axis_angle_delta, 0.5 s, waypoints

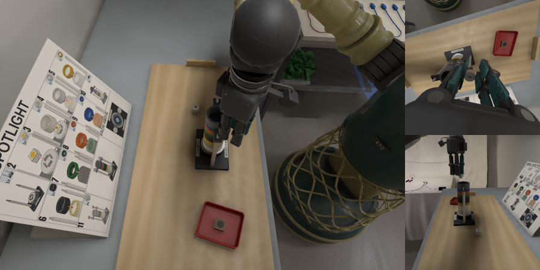R 706 -121 240, 0 1 -100, 82 57 0, 23. Camera 895 86 655, -25 -46 -85, -91 41 5

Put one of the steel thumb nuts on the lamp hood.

position: 0.4 -0.5 -0.3; gripper: 1.4
